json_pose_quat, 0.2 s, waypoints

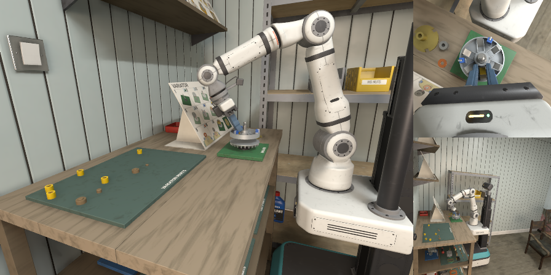R 395 105 937, -43 -26 -86, -52 85 0, 18. Base. Camera 199 888 1117, 37 -89 -26, -93 -38 -2
{"arm": {"position": [0.395, 0.105, 0.937], "rotation": [0.250, 0.262, -0.929, 0.070], "gripper": 0.018}, "base": [0.000, 0.000, 0.000]}

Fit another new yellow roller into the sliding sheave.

{}
